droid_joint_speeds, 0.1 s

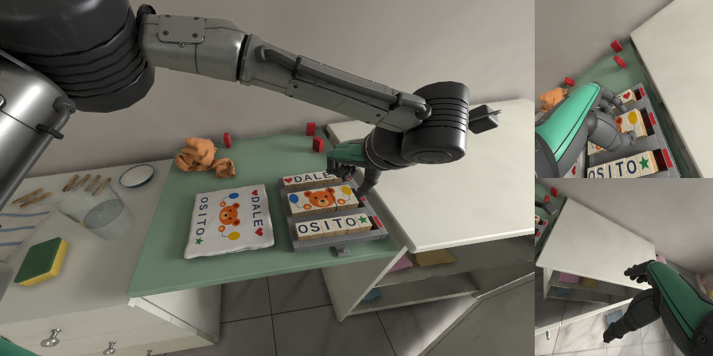R joints 75 128 -22 119 124 -78 10, 353 -408 312, 0 0 -100, 100 0 0, 96, tips 15 -12 123, 21 106 124, 4 106 125, -13 107 122, -28 104 102. L joints 133 5 -111 96 81 -85 119, 527 -59 69, 1 -3 -100, -88 -48 1, 22, tips 15 -21 124, 16 -72 125, 7 -44 72, -10 -40 62, -21 -39 57. Torso joints 129. Base. Head 15 28. Camera 212 23 376, 68 22 -69, 24 -97 -7

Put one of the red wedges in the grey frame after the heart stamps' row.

[0.00, 0.00, -0.01, 0.01, -0.01, 0.01, 0.00, 0.00, 0.000, 0.000, 0.000, 0.000, 0.000, 0.000, 0.000, 0.000, 0.000, 0.000, 0.000, 0.000, 0.000, 0.000, 0.000, -0.19, 0.05, -0.21, -0.81, -0.07, 0.25, -0.29, 0.76, 0.000, 0.000, 0.000, 0.000, 0.000, 0.000, 0.000, 0.000, 0.000, 0.002, 0.000, 0.011, 0.000, 0.000, 0.000, 0.004, 0.000, 0.000, 0.00, 0.00, 0.00]
